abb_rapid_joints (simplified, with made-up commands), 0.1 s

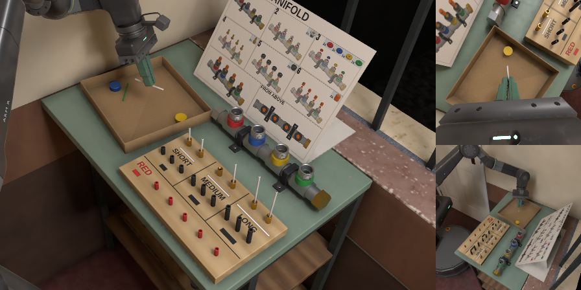R joints -21 64 53 -19 71 107, 709 106 98, -2 -33 -94, -98 -17 8, 3. Torso joints 471. Base. Camera -67 -443 855, 63 29 -72, 47 -88 7
MoveAbsJ [-20.6,64.4,53.0,-18.6,71.4,107.2], v10, fine, tool0;
g_MoveTo 2.7;
Set_torso [471.4];
Set_base [0.0,0.0,0.0];

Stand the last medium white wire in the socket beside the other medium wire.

MoveAbsJ [-16.9,63.3,48.8,-9.3,78.2,101.8], v400, fine, tool0;
g_MoveTo 0.0;
Set_base [0.0,-0.1,0.0];
